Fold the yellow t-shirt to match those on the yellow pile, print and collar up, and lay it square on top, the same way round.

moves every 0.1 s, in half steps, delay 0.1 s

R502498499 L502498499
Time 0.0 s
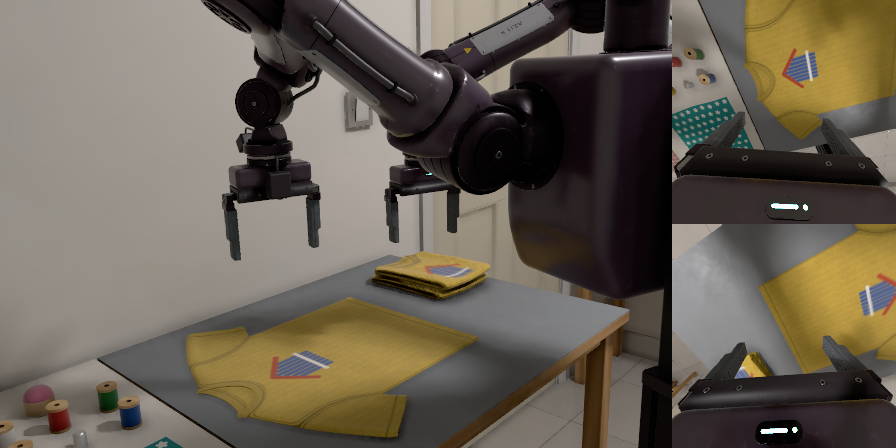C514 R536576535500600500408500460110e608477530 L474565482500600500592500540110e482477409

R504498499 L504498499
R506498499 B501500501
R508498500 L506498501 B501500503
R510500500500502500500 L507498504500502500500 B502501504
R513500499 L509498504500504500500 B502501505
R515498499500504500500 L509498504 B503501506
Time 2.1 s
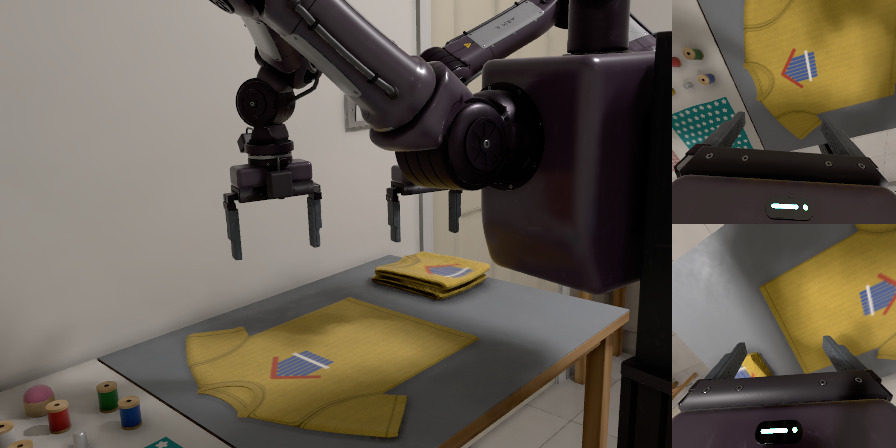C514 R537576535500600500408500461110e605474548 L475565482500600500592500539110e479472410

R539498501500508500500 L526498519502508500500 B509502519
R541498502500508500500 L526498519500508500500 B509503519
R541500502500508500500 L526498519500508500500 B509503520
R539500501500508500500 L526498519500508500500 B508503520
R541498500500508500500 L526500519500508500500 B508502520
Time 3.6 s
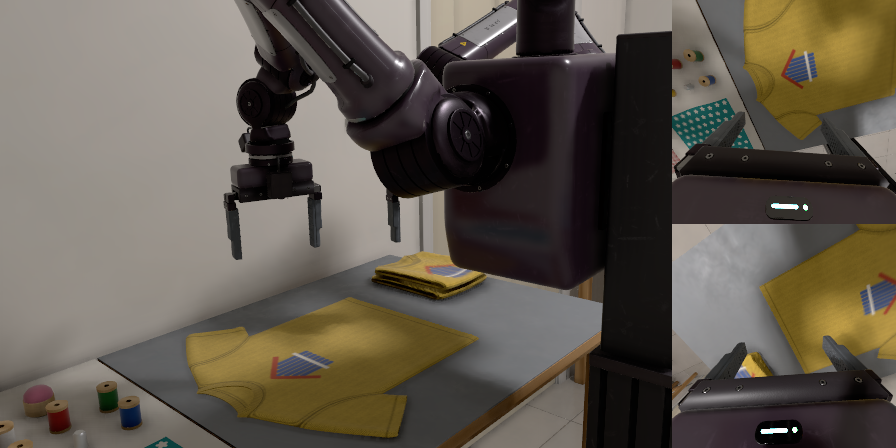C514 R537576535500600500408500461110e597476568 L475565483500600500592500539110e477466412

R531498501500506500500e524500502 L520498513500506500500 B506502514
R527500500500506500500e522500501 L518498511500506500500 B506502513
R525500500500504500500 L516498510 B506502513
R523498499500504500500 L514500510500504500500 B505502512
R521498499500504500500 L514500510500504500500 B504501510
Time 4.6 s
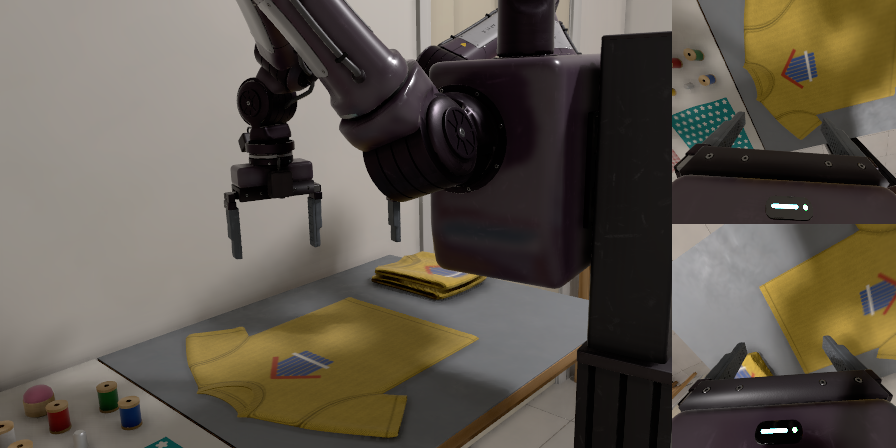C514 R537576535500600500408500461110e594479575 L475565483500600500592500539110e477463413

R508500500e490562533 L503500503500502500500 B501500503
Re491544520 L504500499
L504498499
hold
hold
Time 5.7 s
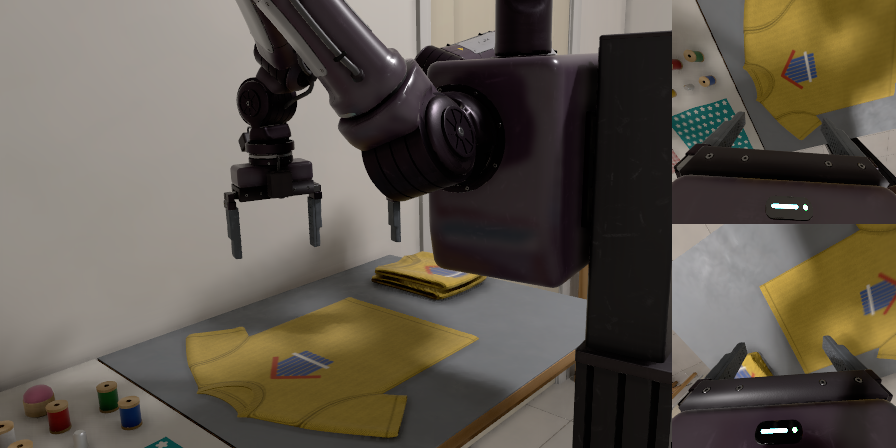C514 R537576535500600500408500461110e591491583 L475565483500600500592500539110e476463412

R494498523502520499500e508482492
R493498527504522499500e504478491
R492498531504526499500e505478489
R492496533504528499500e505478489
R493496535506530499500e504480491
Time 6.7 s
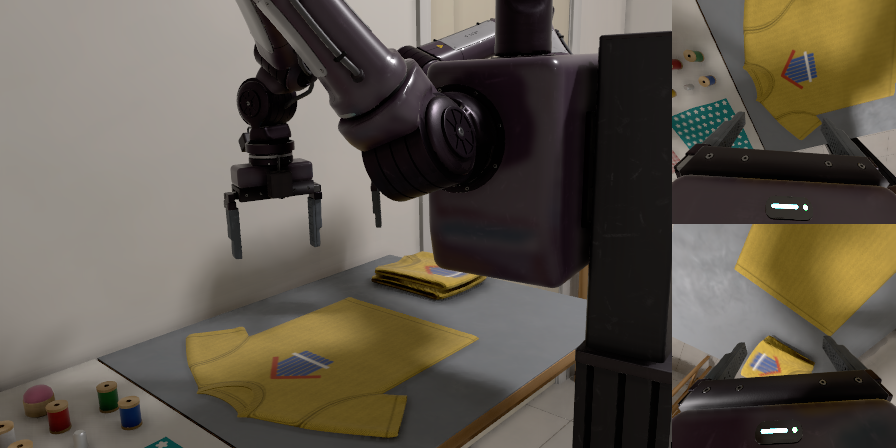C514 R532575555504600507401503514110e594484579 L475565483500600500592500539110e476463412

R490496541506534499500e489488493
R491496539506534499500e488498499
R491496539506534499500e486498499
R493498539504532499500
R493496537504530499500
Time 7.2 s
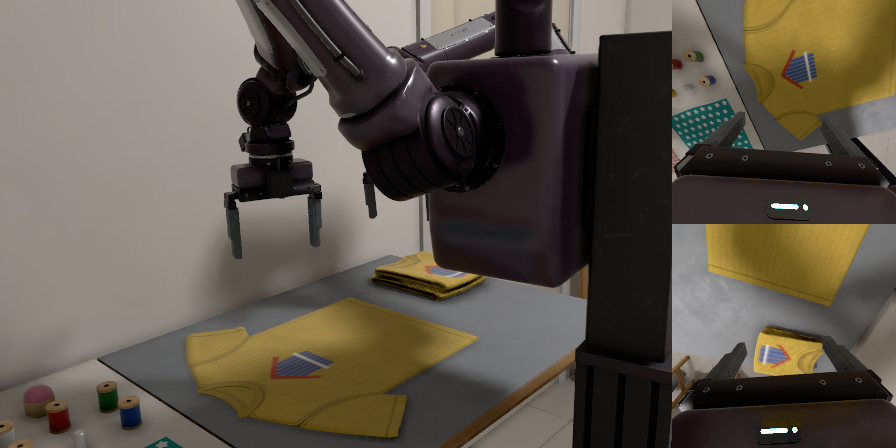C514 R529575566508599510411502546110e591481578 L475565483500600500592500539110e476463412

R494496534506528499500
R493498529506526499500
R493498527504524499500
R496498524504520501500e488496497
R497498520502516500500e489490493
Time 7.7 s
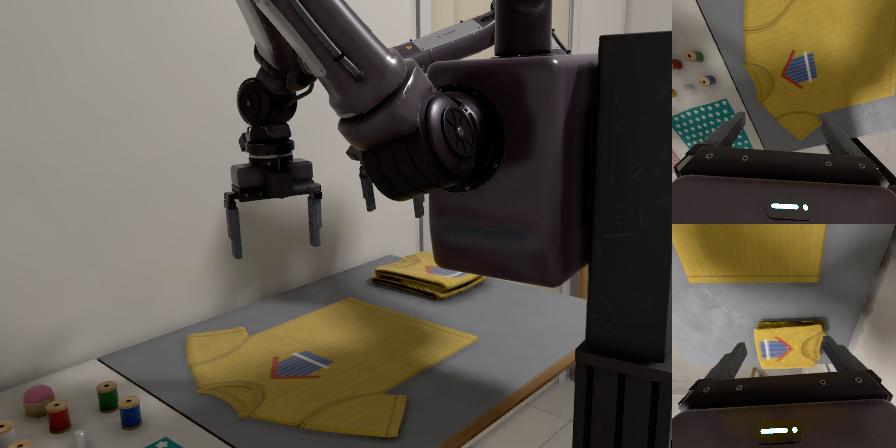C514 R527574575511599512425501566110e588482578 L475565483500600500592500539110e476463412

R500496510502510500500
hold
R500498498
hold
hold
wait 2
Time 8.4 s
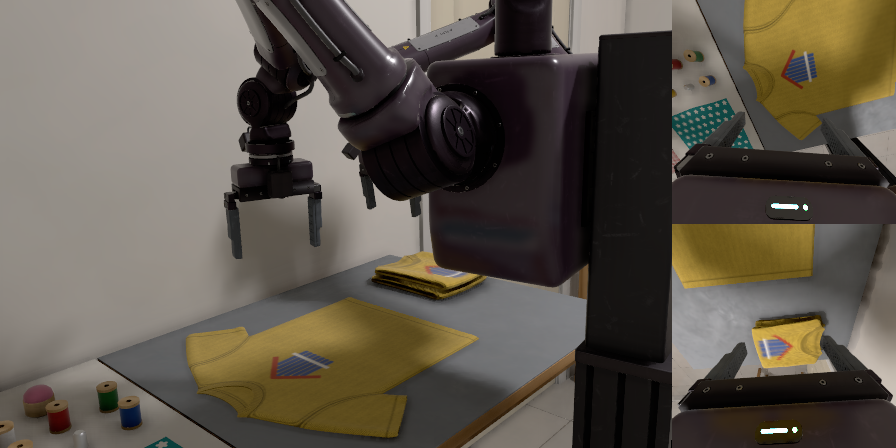C514 R526574578512599512430500572110e587481577 L475565483500600500592500539110e476463412

R503498497
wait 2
R500498498
hold
L500498498
L497496497
L491494496502498500500
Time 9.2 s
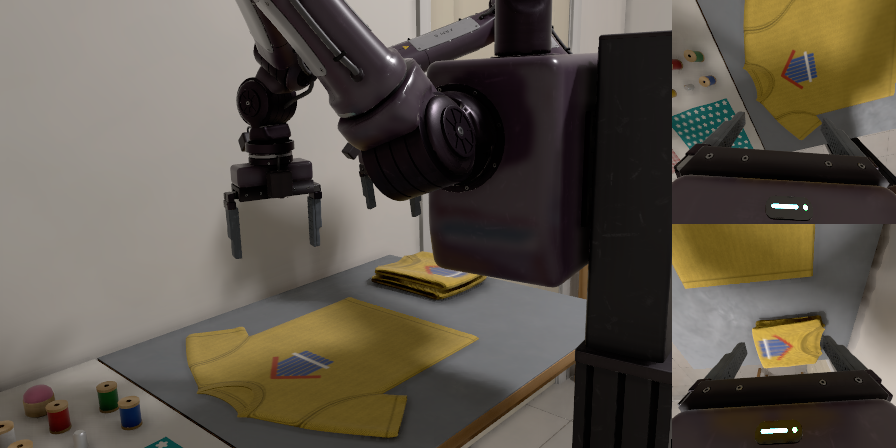C514 R526574578512599512430500572110e588481577 L475565483500600500592500539110e476463412

L481492493506494501500
L473488491507494504500
L465484490507492504500e508502475
L458480486510490502500e512504468
L455478483512490503500e510508459
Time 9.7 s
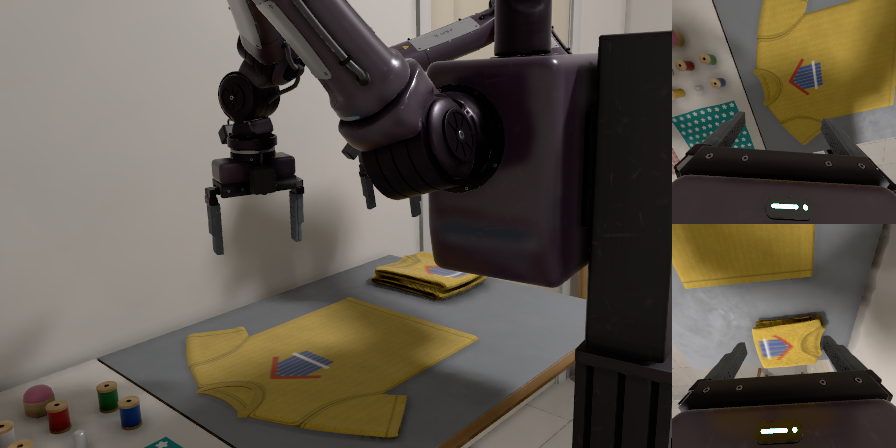C514 R526574578512599512430500572110e588481577 L467562481498600506590500544110e477464407

L450478478512490503500e508512457
L447478473514488503500e510518451
L445478470516486502500e511524447
L446480466518488500500e511530445
L447486463518488500500e509534445
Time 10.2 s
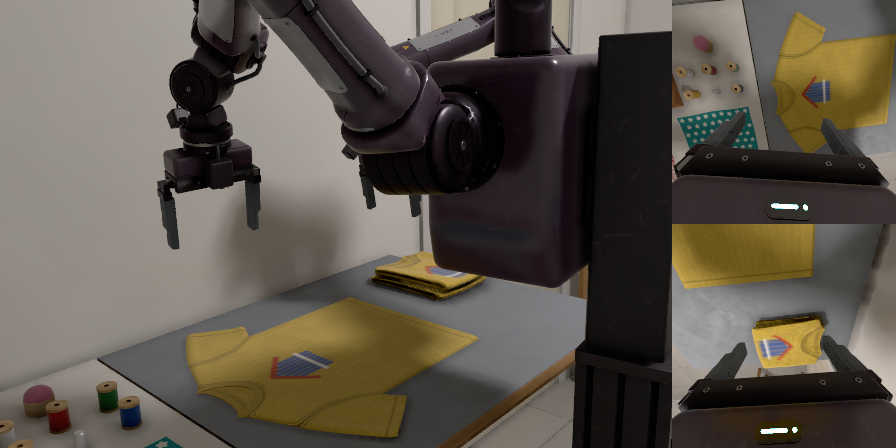C514 R526574578512599512430500572110e588481577 L452556475495598519584494554110e481469392

L449492463518488500500
L455498464519490498500
L461504466519494498500
L466512471519496496500
L474522479520498495500e495568460
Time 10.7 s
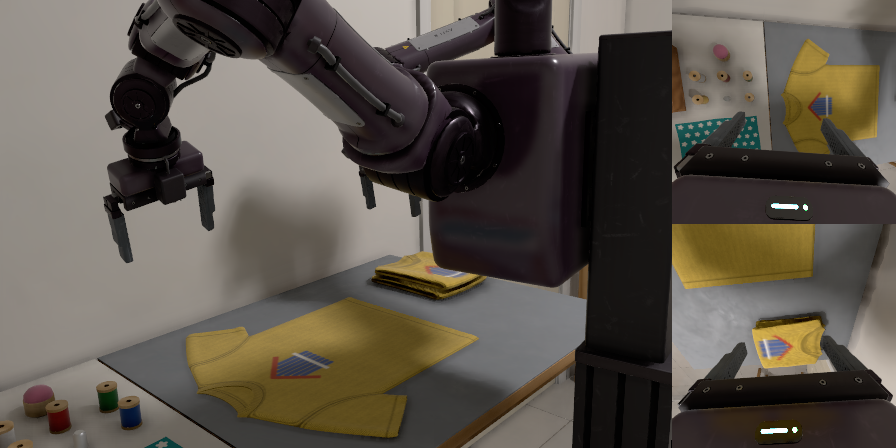C514 R526574577512599512430500572110e587481577 L439556465495593537579481558110e483483375

L482532488520502495500e490576467
L490538500520506495500e483578475
L497544512520510495500e479578487
L506548526518514494500e470584497
L517550539515520496500e463584510
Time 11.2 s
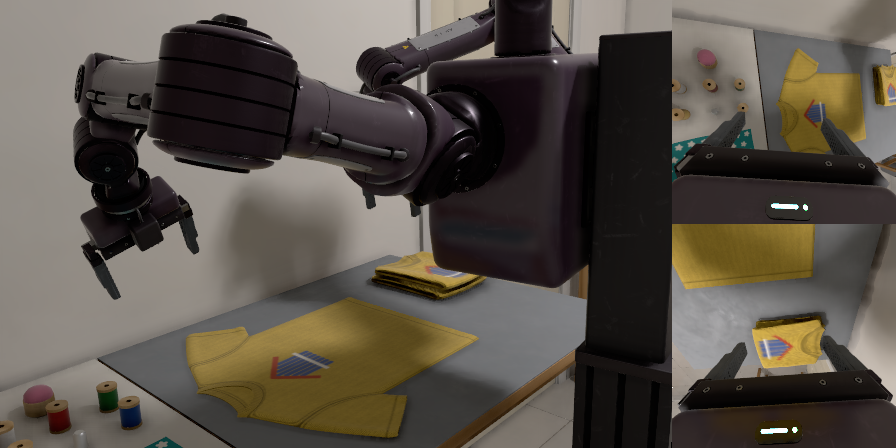C514 R526574577512598512430500572110e587481577 L435566465503583555580465548110e480503367

L525550551513524497500e457576523
L533548559511528498500
L538546565508530500500e451564542
L543544568506534501500e449556551
L548540567503536505500e449540560
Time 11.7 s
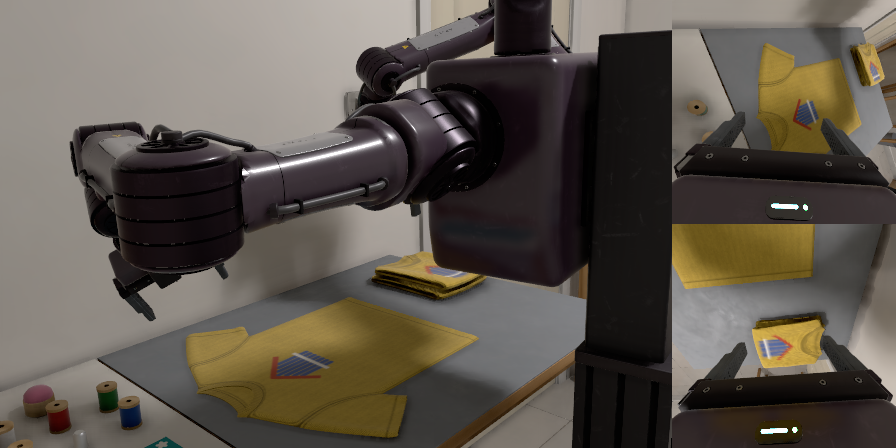C514 R526574577512598512430500572110e587480577 L442580481521577561589459522110e469523373

L550536568502540511500e449524566
L549536559499542512500e453510569
L544534550496540516500e456500570
L540532540494540517500e460494573
L533530533491540519500e463486575
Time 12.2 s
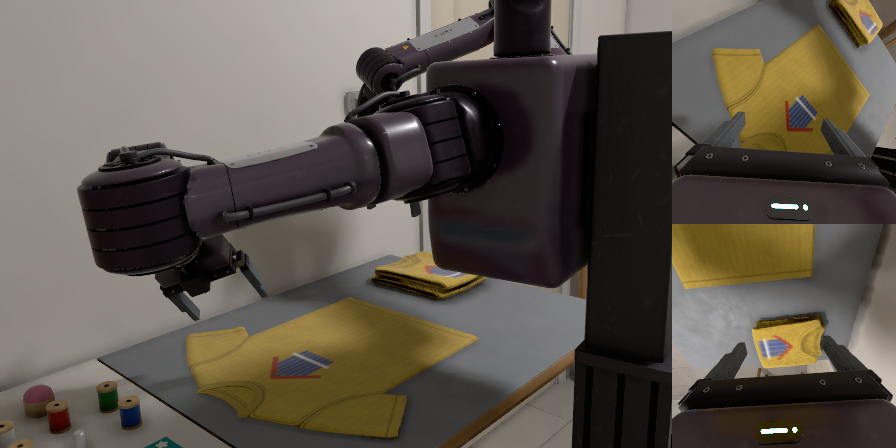C514 R526574578512598512430500572110e588481577 L453590496533579551594467489110e456528390

L523528522490538522500e466476572
L513526513488536524500e475466568
L502522507488534524500e479462563
L492518500486532523500e484460560
L483514494486528523500e491456555
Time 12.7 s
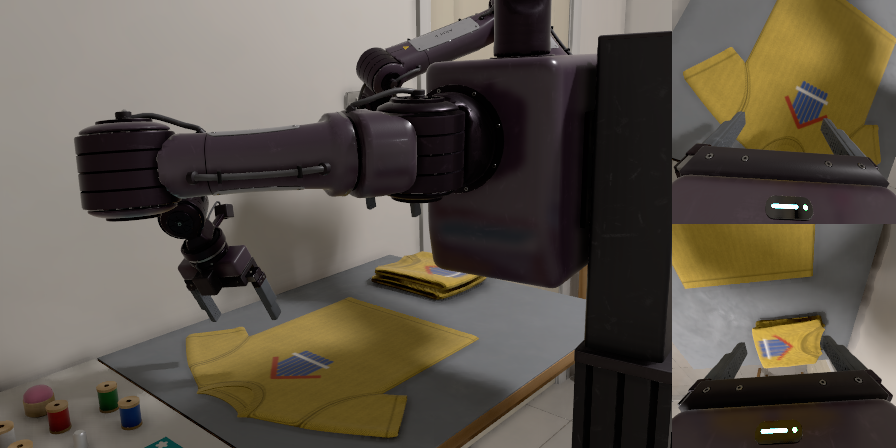C514 R526574578512598512430500572110e588481577 L458599502530591528588485454110e449521409

L478510489486526523500e496458552
L473506485486524523500e499458547
L468502486486520523500e502458544
L468498486487516521500e503464538
L469496484489514518500e505468530
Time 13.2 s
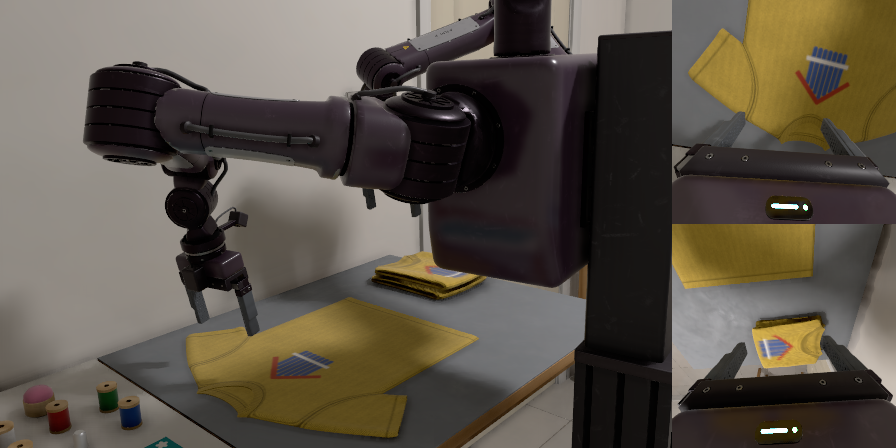C514 R526574578512598512430500572110e588481577 L450601499513599510577496436110e448509421

L471494485490512514500e506472528
L474492488491510512500e506476526
L480494489493508511500e505482522
L487494493496506507500
L493496494497502505500
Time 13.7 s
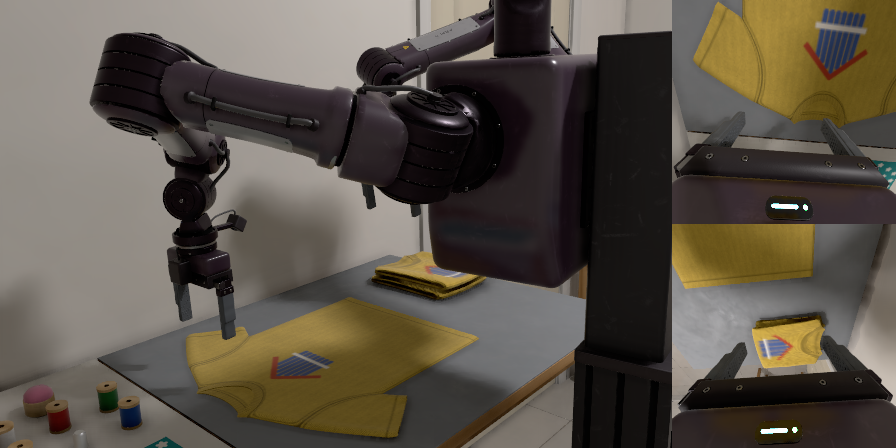C514 R526574578512599512430500572110e588481577 L443600496501600501571500429110e449501427

hold
L500498498500500500500
hold
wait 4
L504498499
hold
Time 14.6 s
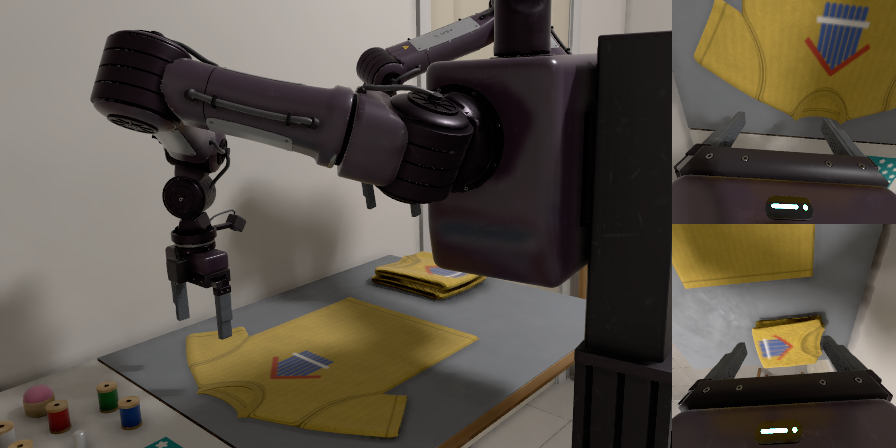C514 R526574578512599512430500572110e588481577 L442599496500600500570500429110e449501427

hold
R498510493500500500494 L500504498500500500494
R492524490498500501487 L500508498500500500487
R489532487497500503500 L500512498
R489536485497500503481 L502514499500500500483
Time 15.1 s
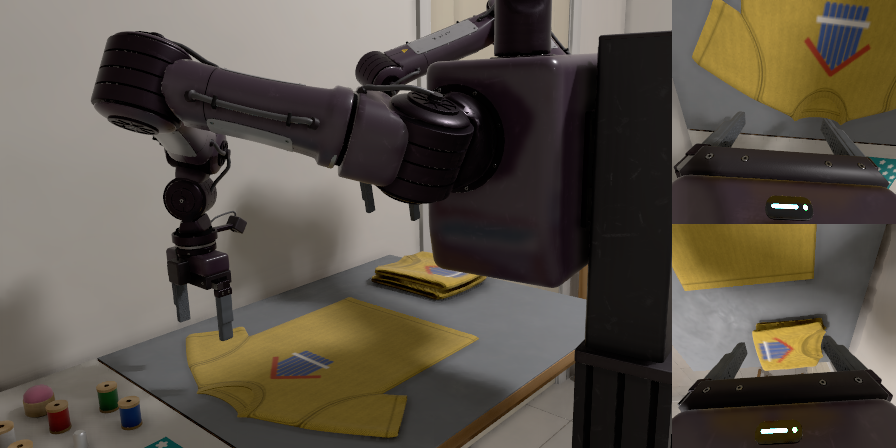C514 R525577576512599511430500572110e586482577 L442600495500600500570500429108e449501428

R488540483497498503500 L502516499
R486544482497500505493 L500518498500500500494
R484548482495500505500 L500518500
R484550482495500505493 L502520500502500500493
R484550482497500505500e474538512 L502520500
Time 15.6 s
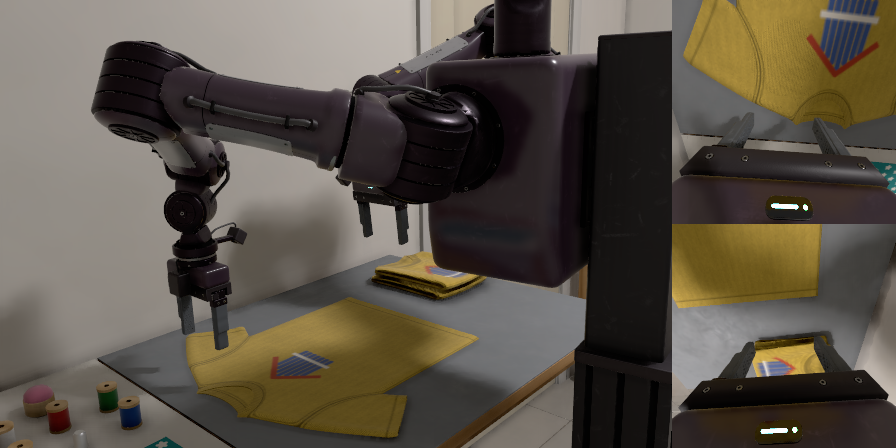C514 R521589572508599508430500571085e581488580 L442605496500600500570500429085e449504429

R482550479497500505494e476544515 L500520498500500502494
R482552479495500505500 L500520498
R484550482495500505493e477540509 L500520500500500500493
R484546482497500505500 L500518500
R486544482497500503494 L502516499500502500494
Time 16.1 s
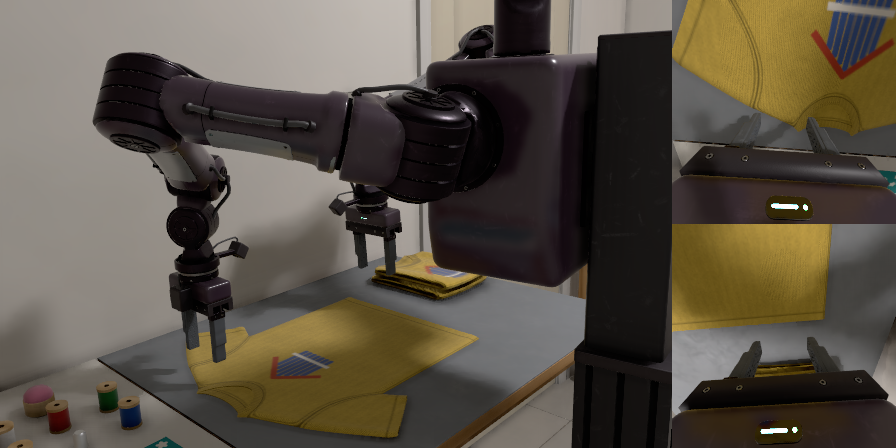C514 R516603567504600504430500571065e575498583 L442611496500600500570500429065e448506430

R487542485497500503500 L502516499
R487538485497500505493 L500516498500500500493
R489532487 L500512498
R492526490497500503500 L502510499
R498514493
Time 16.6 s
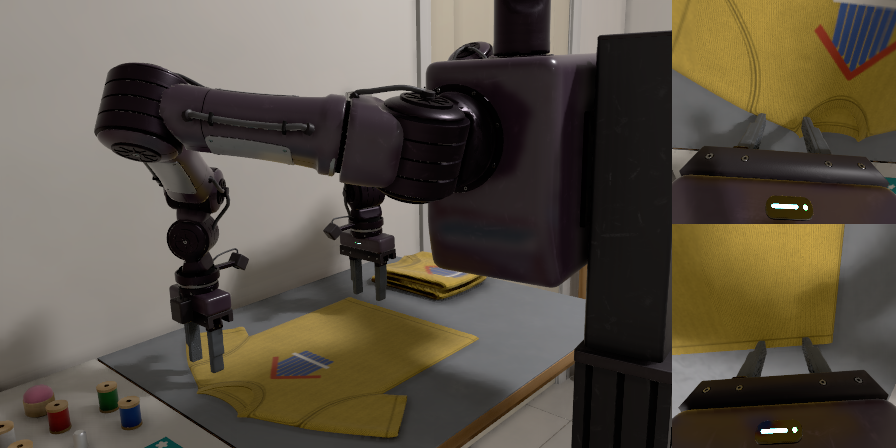C514 R511615563501600501430500571052e570505584 L441616496500600500570500428052e448509432

hold
hold
hold
L500498500
hold
R501502502 L502502500
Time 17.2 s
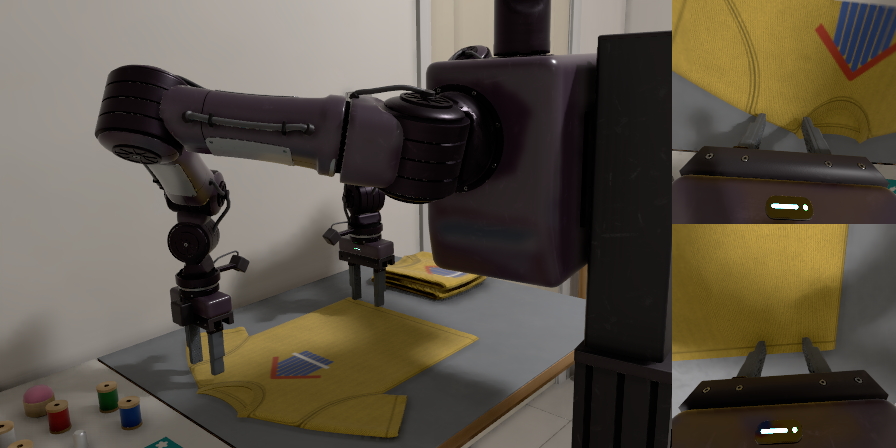C514 R511617562500600500430500571052e569506584 L441617496500600500570500428052e447509432

R501506504 L501508502
R501508506 L499512504
R500508508 L499514504
R501504506 L500508502502498500500
L502498500
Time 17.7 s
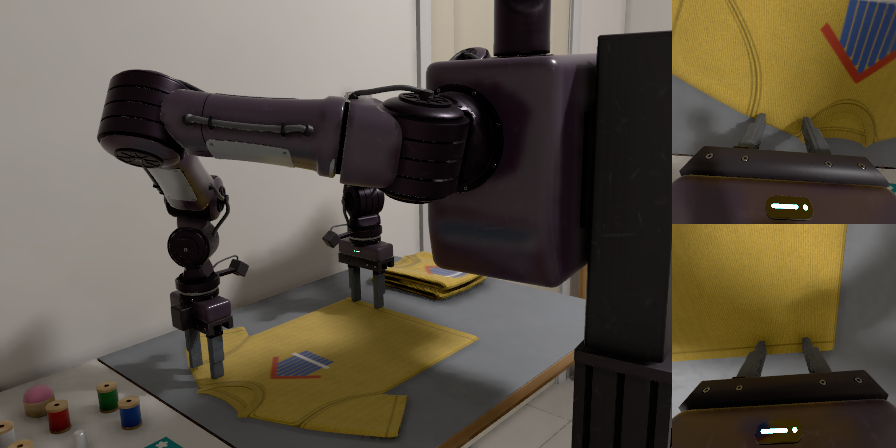C514 R511619564500600500430500571052e569507584 L441619497500600500570500428052e447511433

L502496499500500500500
L500500498
R502502500 L502502499
L502502499
hold
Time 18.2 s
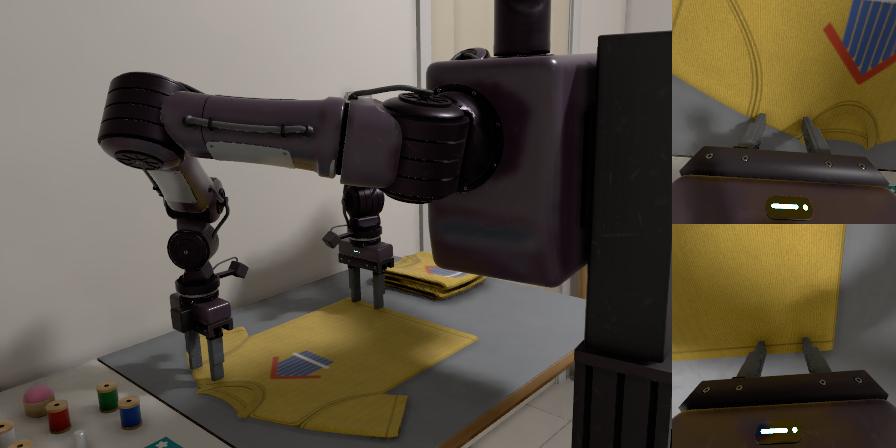C514 R511619564500600500430500571052e569508584 L441620497500600500570500429052e447511433

R500500498 L502500499
L502500499
R502500499
R502500499
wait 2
L500500498
R500500498
R500502498 L502502499
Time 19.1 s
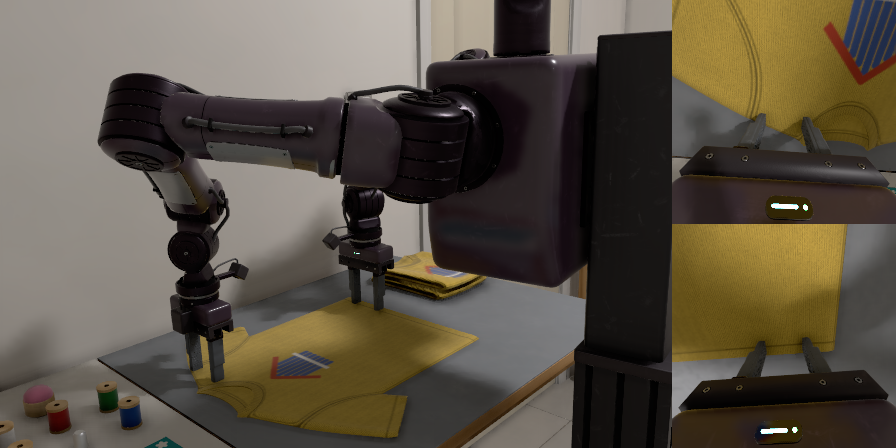C514 R511620564500600500430500571052e569508584 L441621497500600500570500429052e447512433

hold
R502500500
R502500499 L502502499
R502502499
hold
hold
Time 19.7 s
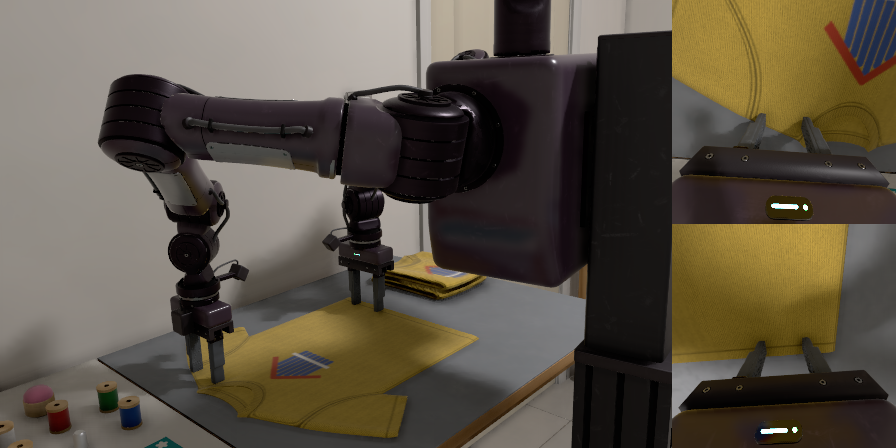C514 R511620564500600500430500571052e569508584 L441621497500600500570500429052e447512434

R502500499 L502504499
R502502499
hold
hold
R502502500
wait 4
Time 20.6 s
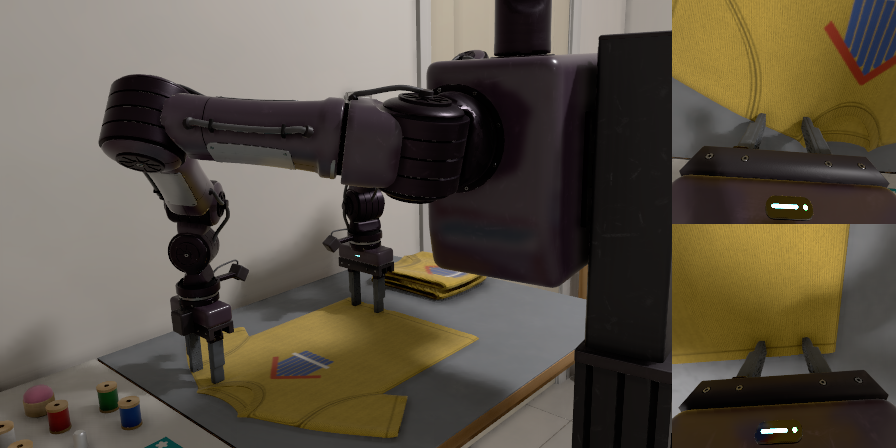C514 R511621564500600500430500571052e569509584 L441621497500600500570500429052e447512434

R502504499
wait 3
L502506499
R502504500
R502506500500498500494 L502504499500500500494
hold
R502504500
L502506499
hold
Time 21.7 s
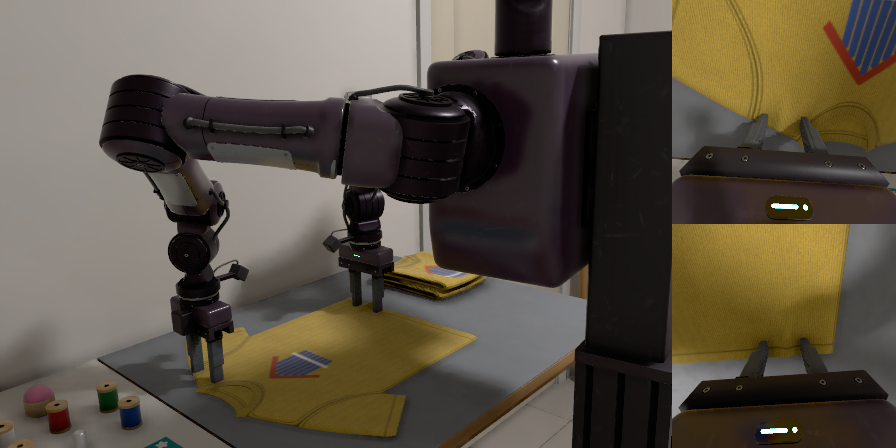C514 R511621564500600500429500571046e568509584 L441621497500600500570500429046e447512434

hold
R502504499500500498495 L502504499500500500495
R505504497 L503504497
R507506496500502500494 L505506495500500500494
R508506494 L506506493
R508504494500500500495 L508504492500500500495
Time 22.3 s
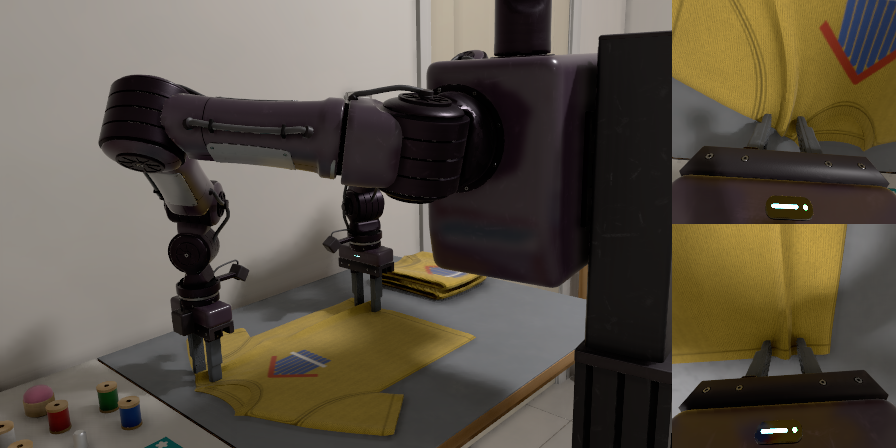C514 R511621564500600500430500571035e568509584 L441621497500600500570500429035e447512434

R508504492 L508504492
R508504494500500500495 L506506493500500500495
R508504494 L506506491
R508504494500500500494 L506506491500500500495
R508504494 L506504491
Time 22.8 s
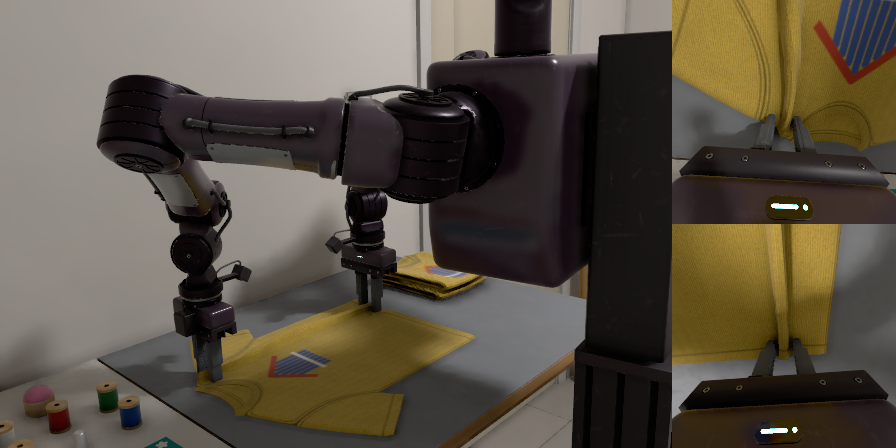C514 R512621563500600501430499571025e569509584 L442621496500600500570500429025e447512432

R507506496500500500495 L506506493500500502495
R508504494 L506506493
R510504494499500498495 L506506493500500500495
R508504494 L508506492
R508506494500500500497 L506506491498500500497
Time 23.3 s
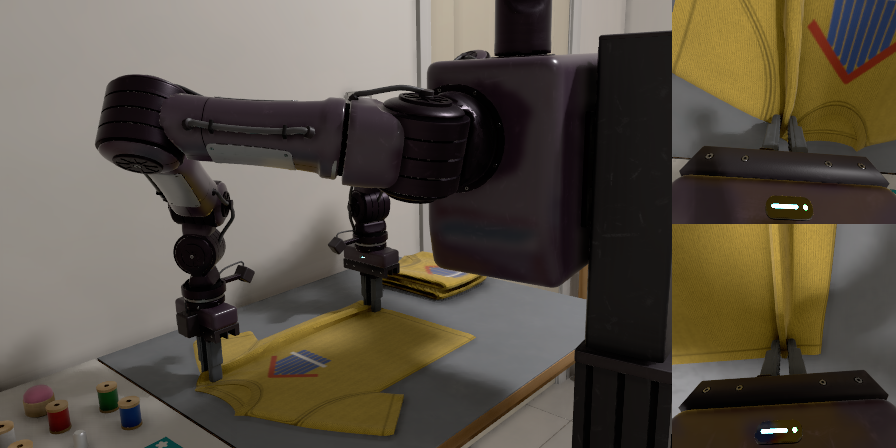C514 R513621562500600500430500571010e570509584 L444621494500600501570501429010e447512431

R508504494 L506506491
R510504494 L506506491500500500500
R508504494 L509504490
R508504494 L506506491
hold
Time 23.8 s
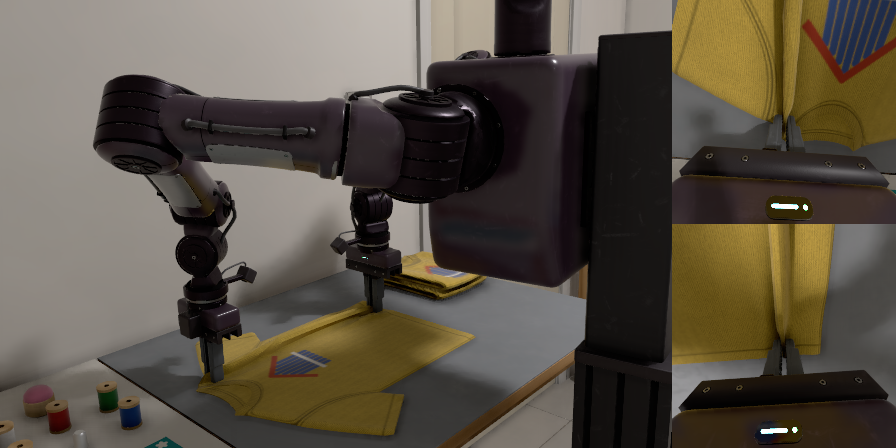C514 R514621561500600501430499571006e570509585 L445621493500600501570501429006e447512430

R504506499
L503504495
hold
L503506497
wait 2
R505496497 L503496495498500500500
R507486496e511504505 L506486493
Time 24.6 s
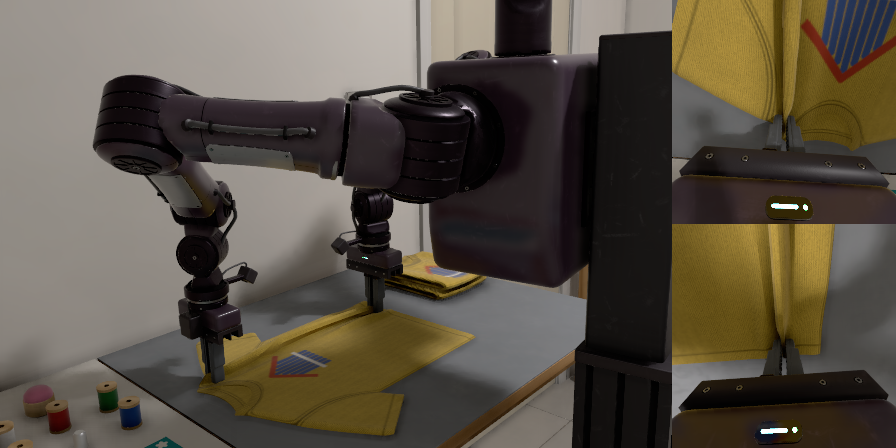C514 R514621560500600500430499571006e570509585 L445621493500600501570501429006e447512430

R507478496498502500500e515510506 L506478493
R510472494498502500495e512504503 L506472493498500500495
R508470492 L508468492
R508468492500500498500 L508468492
R511468490 L511468490499500498500
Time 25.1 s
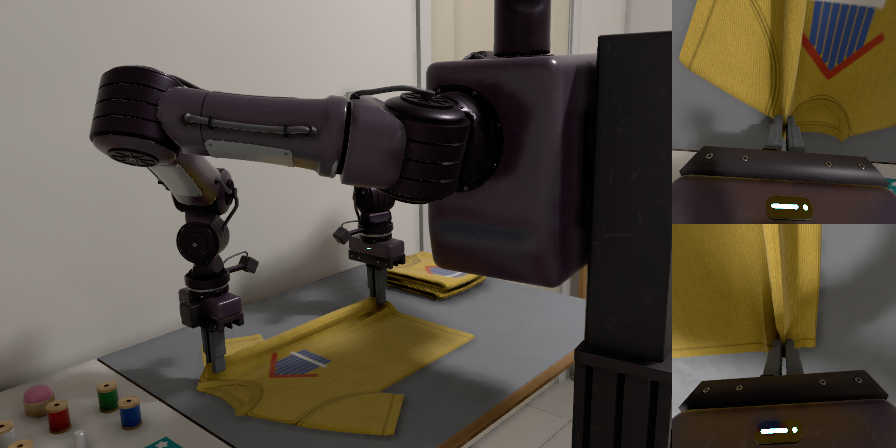C514 R516615559500600499430500572005e575509586 L446615491500600499570499429006e447509427

R513466489499500498500 L511466488
R515464487497500497500 L514464485497500497500
R516462485497500497500 L516462483
R518464484497500497500 L516462483497500497500
R519462482497500497500e508474494 L517462481497500497500
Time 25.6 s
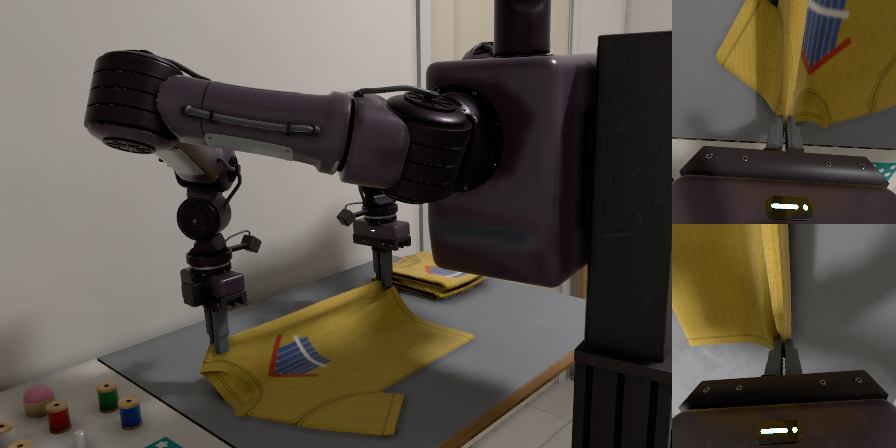C514 R519606556502600498430503572004e578504586 L449607488502600497570496429004e448505423

R519462482497500495500e506472493 L519462482497500497500
R519464480497500495500e507480496 L521462480497500497500e506480491
R522464478495500495500 L521464480495500497500
R523464481 L521464480495500495500
R521466480497500497500 L522466478497500495500e509478490
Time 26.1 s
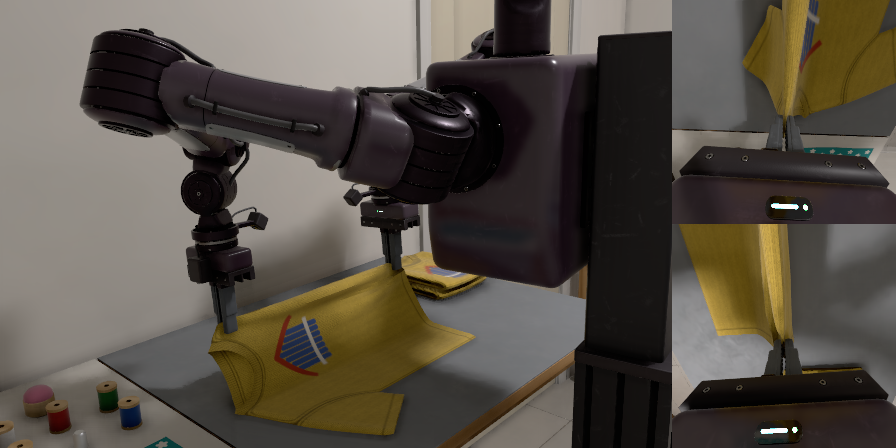C514 R524595551506600494430508571004e582498585 L454595483505600494570492429004e450500418

R522468478495500495500 L522466478497500497500e512468493
R522468478 L522468478497500497500e511474490
R522468478497500497500e510480492 L522470478497500497500e511476490
R522470477495500495500e510476492 L522470477495500497500e512472493
R524472477495500495500e509476490 L522470477495500495500e510478492
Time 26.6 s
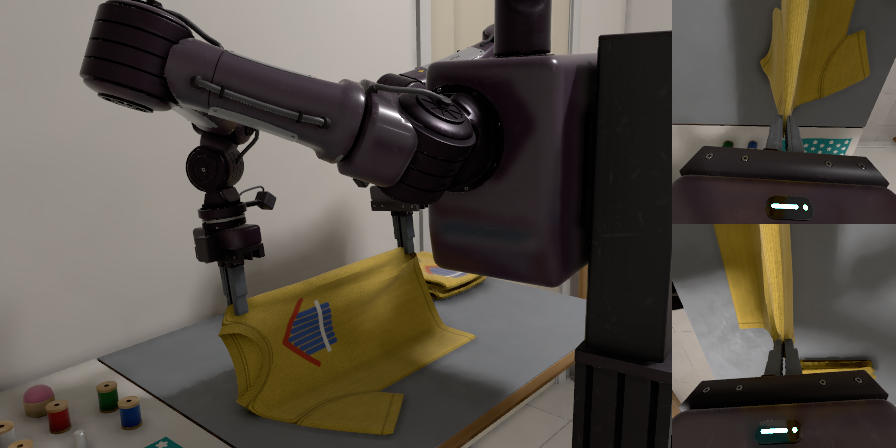C514 R530586545509599491431512571004e586494584 L460586477509599491570487429004e453493413

R524474479e511472488 L522474478e509486490
R522476478497500497500e511480490 L522476478497500497500e511482490
R522478478495500495500 L522476478495500497500e512478493
R521478480 L521478480497500497500e512482493
R519480482497500497500 L521480482497500497500e510484492
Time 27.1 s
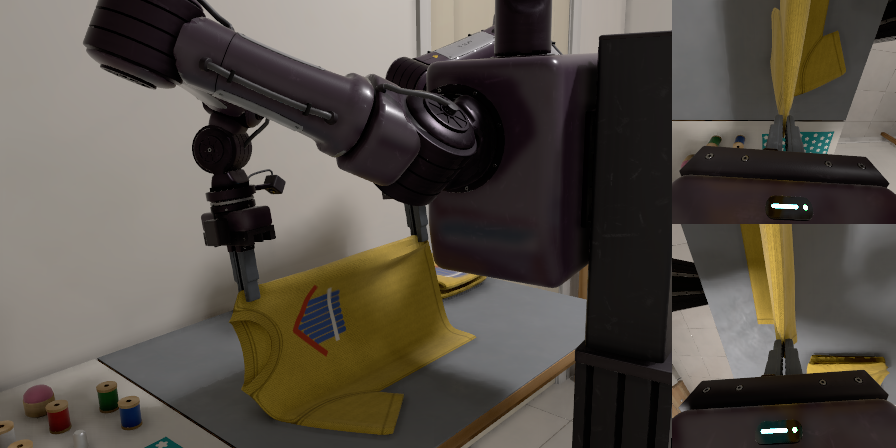C514 R536579539513598488431518570004e590488581 L466579471512598487569482430004e456488409

R519484482497500497500 L519482482497500497500e510486494
R516486485497500497500 L516484483497500497500e510486494
R513486487 L513488487e509486496
R510492492499500498500 L508492492499500498500
R505498497
